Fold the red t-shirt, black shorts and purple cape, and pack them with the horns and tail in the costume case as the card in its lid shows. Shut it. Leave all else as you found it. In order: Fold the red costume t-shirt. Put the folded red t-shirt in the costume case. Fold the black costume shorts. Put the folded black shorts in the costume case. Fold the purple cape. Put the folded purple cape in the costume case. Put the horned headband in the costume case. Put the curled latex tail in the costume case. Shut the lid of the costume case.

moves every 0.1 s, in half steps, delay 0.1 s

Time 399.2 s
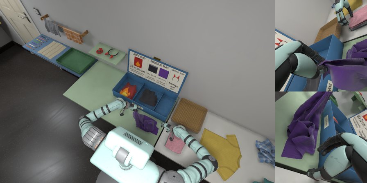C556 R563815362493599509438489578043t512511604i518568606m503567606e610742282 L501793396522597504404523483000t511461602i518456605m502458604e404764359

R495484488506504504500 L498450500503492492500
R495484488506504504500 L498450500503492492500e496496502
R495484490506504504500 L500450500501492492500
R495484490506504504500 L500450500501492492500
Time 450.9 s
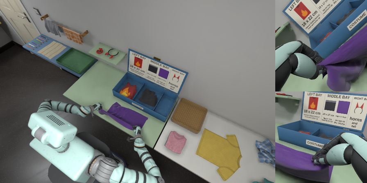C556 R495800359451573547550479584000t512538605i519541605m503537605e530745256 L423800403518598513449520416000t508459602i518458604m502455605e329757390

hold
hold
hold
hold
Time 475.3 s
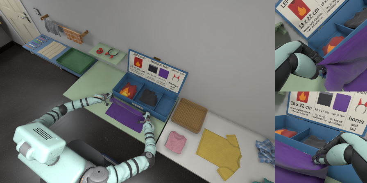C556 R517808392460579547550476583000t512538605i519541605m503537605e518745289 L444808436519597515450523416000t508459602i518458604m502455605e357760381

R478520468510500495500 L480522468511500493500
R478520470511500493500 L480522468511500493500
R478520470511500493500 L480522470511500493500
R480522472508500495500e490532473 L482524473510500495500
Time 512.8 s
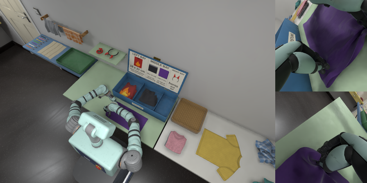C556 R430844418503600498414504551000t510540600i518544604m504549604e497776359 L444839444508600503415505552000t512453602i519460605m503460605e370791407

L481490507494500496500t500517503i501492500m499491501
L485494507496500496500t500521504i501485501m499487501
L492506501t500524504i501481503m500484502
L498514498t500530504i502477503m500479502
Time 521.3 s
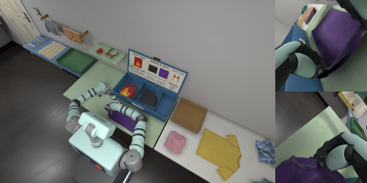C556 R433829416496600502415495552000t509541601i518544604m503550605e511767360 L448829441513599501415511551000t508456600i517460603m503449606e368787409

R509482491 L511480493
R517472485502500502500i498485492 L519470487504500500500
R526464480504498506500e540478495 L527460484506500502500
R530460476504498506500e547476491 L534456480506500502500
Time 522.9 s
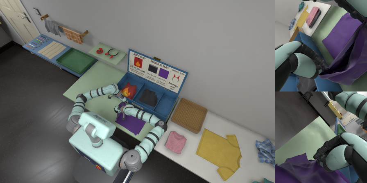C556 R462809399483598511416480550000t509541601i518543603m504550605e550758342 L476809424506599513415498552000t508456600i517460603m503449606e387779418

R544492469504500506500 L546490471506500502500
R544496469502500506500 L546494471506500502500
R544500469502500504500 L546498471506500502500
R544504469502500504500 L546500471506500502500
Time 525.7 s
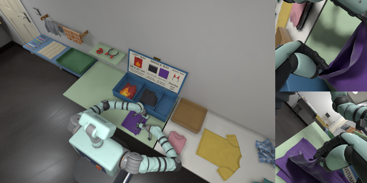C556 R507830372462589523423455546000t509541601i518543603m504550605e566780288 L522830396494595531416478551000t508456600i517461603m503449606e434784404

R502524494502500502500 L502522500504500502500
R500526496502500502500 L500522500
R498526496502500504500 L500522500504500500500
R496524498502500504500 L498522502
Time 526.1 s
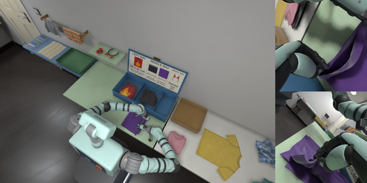C556 R508835371460588524424453546000t509541601i518543603m504550605e564785286 L523835395493594532417476550000t508456600i517461603m503449606e436786402

R496520498502500502500 L498516502504502500500
R496512498502500502500 L498512502
R498506498 L498506502502500500500
hold
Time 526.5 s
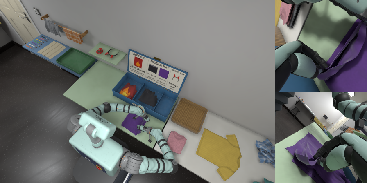C556 R508840371458587525426451545000t509541601i518543603m504550605e562789285 L524840395492593535417475550000t508456600i517461603m503449606e436788400

R496500498500500500500
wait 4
R500498494t507519490i498486493m500489495 L502496500500500498500t508483490i499512493
R505498492498500498500t506509496i499493497m500492497 L506496496498500496500t506492496i500505497m501509496
R509498489498500496500t504490502i499507501m499502499 L510496495498500494500t505511503i500491502m500500499
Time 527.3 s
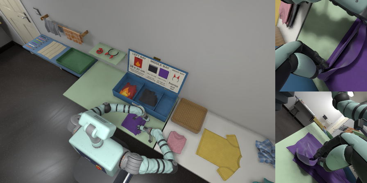C556 R508840371457587526426450545000t509541601i518543603m504550606e562789285 L524840395493593535417475550000t508456600i517461603m503449606e437788400

R513496487496500494500t504480504i500515502m500507500 L513496493498500494500t504523504i500482503m500493499
R515498487495500492500t505478504i499517502m500508499 L515496491496500494500t505526505i500479503m500492499
R519498487495500492500t503484502 L517496487t505524503i500482501m500493499
R517498487497500492500t501494500i500503500 L517498487498500496500t501508501i500494500m500497500
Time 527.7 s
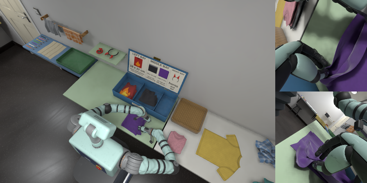C556 R511840368461589523424455546017t512526604i518555605m504556605e564786284 L527840394497595533416480550015t512473604i518446605m503444605e438788398

R517498487497500492500t500499500m500501500 L517498489t500501500i500501500
R515498489494500494500t500501500 L515496487t499497500m500501500
R515498491496500494500m500499500 L511496489500500498500
R511498491498500496500 L509494493
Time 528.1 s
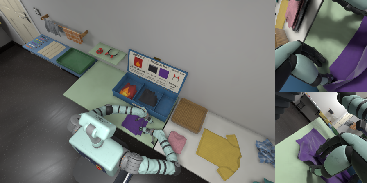C556 R516840366466592520421461548026t513520604i518558605m504559605e565783282 L532840391498595532416481551027t513481605i518441605m504441605e442788395

R509494493 L507492492t500499500
R509490493e506488498 L505488492
R507486490 L502484494
R505480492 L502480494
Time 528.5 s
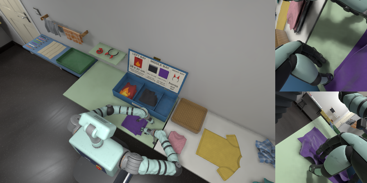C556 R519840364468593520421462548025t513520604i518558605m504558605e566780281 L534839389499595532416482551025t513480605i518442605m504442605e444787394

R503476492 L503476492
R501472492 L501472492
R501470492 L498470494
R500476494 L496476496
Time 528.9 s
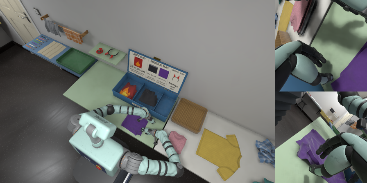C556 R520835362468593520421462548025t513520604i518558605m504558605e568776279 L535834388499595532416482551025t513480605i518442605m504442605e445785395

R498482496 L496482496
R498488498 L496488498
hold
hold
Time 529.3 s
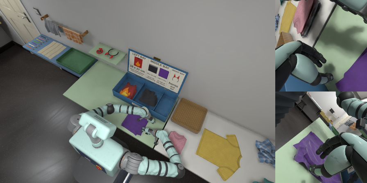C556 R520831361468593520421462548025t513520604i518558605m504558605e568774277 L535831387499595532416482551025t513480605i518442605m504442605e445784396

hold
hold
R496498500
R494498502 L494496500
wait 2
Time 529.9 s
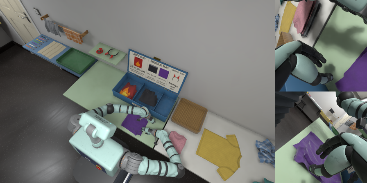C556 R520831361468593520421462548025t513520604i518558605m504558605e568774278 L534831387499595532416482551025t513480605i518442605m504442605e444784396

L496498500
hold
Rm500501500 L496496500m500499500
R500494502498502494500 L487492507498496498500
R504490506497506488500t500499500i500501500m500502500 L473486514494488498500t500501500i500498500m500498500
R507484513493510483500 L458478523492480495500
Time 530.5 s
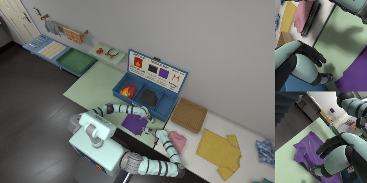C556 R520831362470593519421464549025t513520604i518558605m504558605e569773278 L533831388499595531415483550025t513480605i518442605m504441605e443784397

R509482517492514479500t500498500i500502500m500502500 L448474530490476493500t500502500
R509480519492518477500i500502500 L443474534490474493500t500502500i500499500m500499500
R511480519492518477500t500498500i500502500m500502500 L445474532490472493500t500502500i500499500m500499500
R509482517491518481500t500498500i500502500 L450476530490472493500t500502500i500498500m500498500
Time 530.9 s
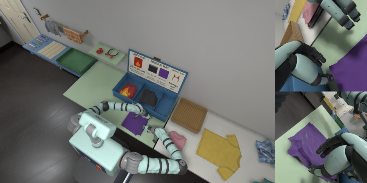C556 R523828365486598516422479559029t513519604i518560605m504560605e571765282 L523826394498597525407489535029t513481605i518440605m504440605e431787405

R509484517491520483500t500498500i500502500m500502500 L452480528490472493500
R509484519493520487500t500498500 L452484526490472493500t500502500i500498500m500498500
R509486519495520492500t500498500i500502500m500502500e502482520 L454486527491474491500
R507490519496522494500t500498500 L456488527491474489500t500502500i500498500m500498500
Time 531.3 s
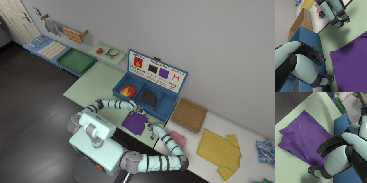C556 R526825369500599511429492570033t513517604i518562605m504562605e572758287 L513822400499599517401497514032t512483605i518438605m503438605e419789409

R505490518496524496500t500498500i500502500m500502500 L458490525491474489500
R504490520496526498500t500498500 L458492523491474491500t500503500i500498500m500498500
R504492520496528500500t500498500i500502500m500502500 L456492523493474491500t500502500
R502492520496530502500t500498500 L458492525493472489500t500503500i500498500m500498500e453522490
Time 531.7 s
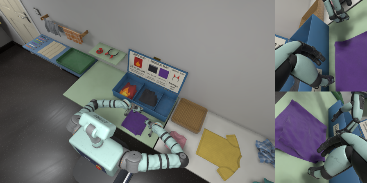C556 R528824374505600507443497582037t513515604i518564605m504564605e572757291 L504820406504599510400505494036t512485605i518436605m503436605e407792410

R500492520496530502500t500498500i500502500m500502500 L458494523493472487500t500501500
R496494522498532502500t500498500i500502500m500502500 L460494521493474487500t500502500i500498500m500498500
R496494522498534502500t500498500 L462494519493474487500
R496492522498532504500t500498500i500502500m500502500 L464494519495474488500t501503500i500497500m500498500
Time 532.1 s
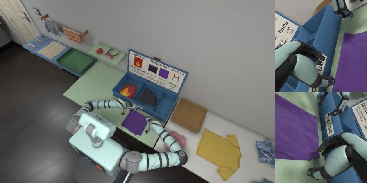C556 R529823378505600503464499593041t512513604i518566605m504567605e572760294 L495819411512599506405513473040t512487605i518434605m503434605e396797408

R496494522498532504500t500498500 L469496516497476488500t501502500i500498500
R495496520498532504500t500498500i500502500m500502500 L475496512497478486500t500502500i500498500m500498500
R493494518500530504500t500498500 L479496508497478486500t500502500m500498500
R491496517502530504500t500498500i500502500m500502500 L486498505499478486500t500502500i500498500m500498500
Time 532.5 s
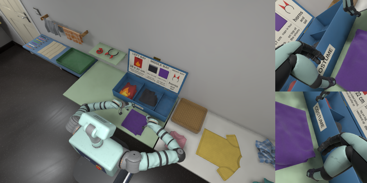C556 R528822383502600500488500599045t512511604i518568605m504568605e570764300 L489818415521598505413521455045t513489605i518432605m503432605e388801404

R491498515502528506500t500498500 L490498501501478486500t500502500m500498500
R489498515506528506500t500498500i500502500m500502500 L492500499503478486500t500502500i500498500m500498500
R485498517512528507500 L492504497505480484500t500502500i500498500m500498500
R481498519516528507500t500498500i500502500m500502500 L494506496505480484500t500502500i500498500m500498500
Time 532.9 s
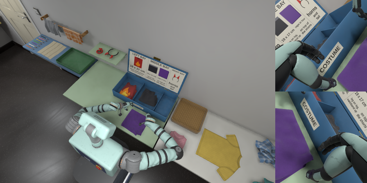C556 R526822387498600502510498599049t512509604i518570605m503570605e569768304 L486819416530595510425530441049t513492605i518430605m503430605e385807397

R479500518519526507500 L494508496505480484500t500502500i500498500m500498500
R479502516524524506500t501497500i500502500m500502500 L492510495507482484500t500502500i500498500m500498500
R479502514526522504500 L494512494509484487500t500502500i500498500m500498500
R479500512526520500500i499502500m500502500 L496512494509486487500t500502500
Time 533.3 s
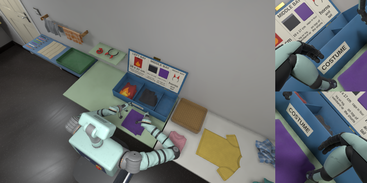C556 R522823392494598517531486594053t512507604i518572605m503572605e565777305 L485821416539590519438541433053t513494605i518428605m503427605e383814388

R481502509524516498500t500498500i499502500 L496512496511488489500t500502500i500498500m500498500
R484504505524512496500e478542496 L498512496511488489500m500499500
R486506503525510492500m500501500 L498510496511490489500m500499500
R486510503525508490500i500501500 L500510496511492491500
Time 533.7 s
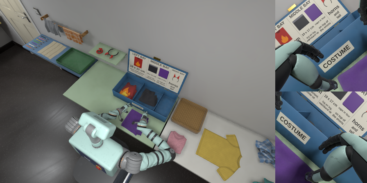C556 R518824395498593536542468585057t513504604i517574605m503574605e560788304 L485824415545584529450551430057t513496605i518426605m503426605e382819379

R486512503527506488500t500499500m500501500 L502512494511492491500t500501500i500499500m500499500
R488512501529506486500 L504512494511494493500
R490514499529504486500 L507512492511496493500
R492512499523502488500e482522493 L507510492509498493500
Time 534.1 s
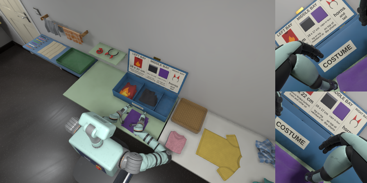C556 R516826397508584554543449574058t513504604i517575605m503575605e554798302 L486827415548579539457560432059t512496605i518425605m503425605e382822372

R496510498517502489500e490512497 L504506494506498496500
R496504498510500495500 L500502496504498498500
hold
hold
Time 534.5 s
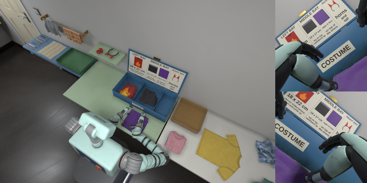C556 R515828397514575565540436566059t513503604i517575605m503575605e552801300 L487829414550575544461565435059t512496605i518425605m503425605e383823369

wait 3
R500498498
hold
hold
R500496500
B492499500
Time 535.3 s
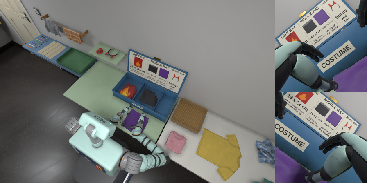C556 R515829397514575565540436566059t513503604i517575605m503575605e552801300 L487829414550575543461565435059t512496605i518425605m503425605e383823369

B478498500
B463498501
R491490485502500498500 B453497501
B448496501
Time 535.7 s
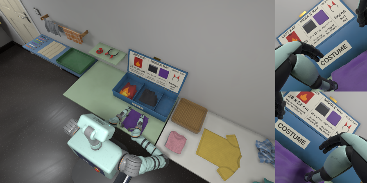C556 R512829390514576564540437566059t513503604i517575605m503575605e548801292 L484829407550575543460564434059t512496605i518425605m503425605e378823361

B450497500
B459498500
B472498500
B487499501
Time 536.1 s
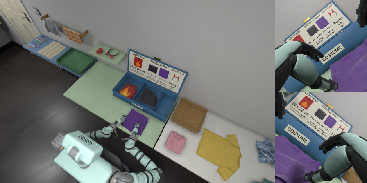C556 R500828369514575565539435565059t513503604i517575605m503575605e538801274 L472828386551574544461565435059t512496605i518425605m503425605e369823342

hold
hold
hold
hold
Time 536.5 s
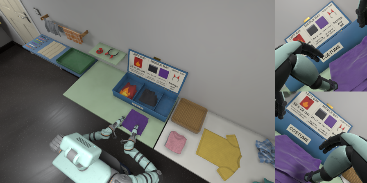C556 R500829368514575564539436566059t513503604i517575605m503575605e536801271 L471829385550575544461565434059t512496605i518425605m503425605e367823339

hold
hold
hold
hold
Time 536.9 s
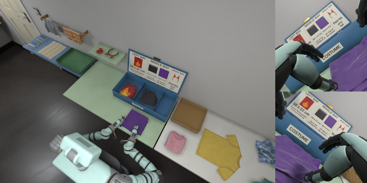C556 R499828367514575565539436566059t513503604i517575605m503575605e536801271 L471828384550575544461565435059t512496605i518425605m503425605e367823339

R498498498494500504500t500498500i500502500m500502500 L498498498494500504500t500502500i500499500m500498500
R496496494487500507500t500497500i500503500m500503500 L496496496487500507500t500504500i500497500m500496500
R496496494481500511500t500496500i500504500m500504500 L496498494481500511500t500504500i500496500
R496500494477502514500t500498500 L497500492477500514500t500503500m500497500
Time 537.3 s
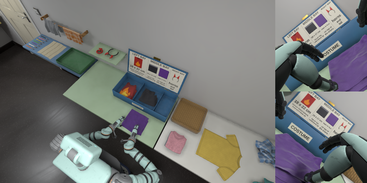C556 R499829367512578561541440569062t513502605i517577605m503576605e537801271 L471829384548578540459560432062t512498605i518423605m503423605e368823340

R496502494477502514500t500496500i500504500m500504500 L499502492477500514500t500504500i500496500m500497500
R496506494479500512500e509486513 L498506494477500514500m500496500
R498508494479500512500t500496500i500504500m500504500 L498508496479500512500t500503500i500497500
R498508496481500511500i500502500 L496510494481500513500t500503500i500497500m500496500
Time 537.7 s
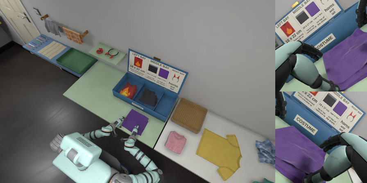C556 R498830365504588547547457577070t513498605i517581605m503581605e538799273 L470830382539588525454543422072t512503605i518418605m503419605e372823340

R496510496483500509500t500497500i500502500m500503500 L496510496483500511500e516498507
R496512496485500509500i500502500m500503500 L498512496485500509500t500502500i500498500e513496509
R498512498487500509500t500498500 L498514498487500509500
R500514498487500507500 L498514498489500507500
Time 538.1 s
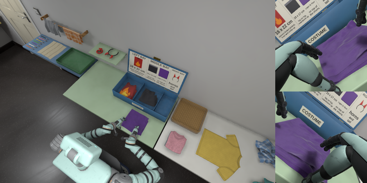C556 R498834364496594533550473583078t513494604i518585605m503585605e538797275 L470834381531594512450527417079t512506604i518415605m503415605e376823341

R498516498490500505500 L498516498492500505500
R498516498494500504500 L498516498492500503500
R498520498496500504500 L498518498494500504500
R498522500496500502500 L500522498496500502500
